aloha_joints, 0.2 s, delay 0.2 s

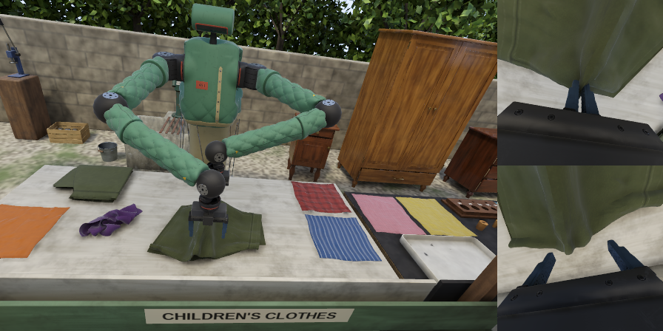R joints 82 14 -97 69 86 -79 -122, 914 47 918, -1 -1 -100, 3 100 -1, 99. L joints 88 33 -106 107 82 -74 76, 710 59 924, 0 0 -100, 1 -100 0, 7. Torso joints 764. Base. Camera 1568 56 1565, -86 13 -48, 8 99 12
[1.528, 0.584, -1.852, 1.874, 1.434, -1.291, 1.324, 0.06, 1.437, 0.247, -1.700, 1.211, 1.497, -1.375, -2.134, 0.90, 0.764, 0.000, 0.000, 0.000]

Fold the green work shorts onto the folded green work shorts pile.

[1.528, 0.584, -1.852, 1.874, 1.434, -1.291, 1.325, 0.07, 1.436, 0.245, -1.699, 1.215, 1.492, -1.371, -2.156, 0.90, 0.764, 0.000, 0.000, 0.000]
